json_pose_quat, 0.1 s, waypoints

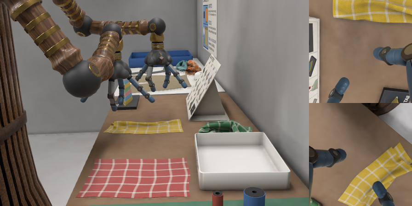R 359 166 156, 0 -1 -100, 12 99 -1, 76, tips 0 -48 179, 146 0 157, 0 48 179, -145 0 159. L 520 441 164, 0 0 -100, -57 -82 0, 70, tips 0 45 179, 146 0 157, 0 -45 179, -146 0 158. Base. Camera 589 -1220 522, -5 97 -26, 100 5 -4
{"right": {"position": [0.359, 0.166, 0.156], "rotation": [0.002, 0.062, 0.998, -0.003], "gripper": 0.076, "thumb": [0.000, -0.048, 0.179], "index": [0.146, 0.000, 0.157], "middle": [0.000, 0.048, 0.179], "ring": [-0.145, 0.000, 0.159]}, "left": {"position": [0.520, 0.441, 0.164], "rotation": [0.001, 0.954, -0.299, -0.001], "gripper": 0.070, "thumb": [0.000, 0.045, 0.179], "index": [0.146, 0.000, 0.157], "middle": [0.000, -0.045, 0.179], "ring": [-0.146, 0.000, 0.158]}, "base": [0.000, 0.000, 0.000]}

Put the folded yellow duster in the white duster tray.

{"right": {"position": [0.375, 0.188, 0.152], "rotation": [-0.001, 0.184, 0.983, 0.001], "index": [0.145, 0.000, 0.157], "ring": [-0.146, 0.000, 0.158]}, "left": {"position": [0.522, 0.452, 0.175], "rotation": [0.001, 0.955, -0.297, -0.001], "thumb": [0.000, 0.044, 0.179]}}
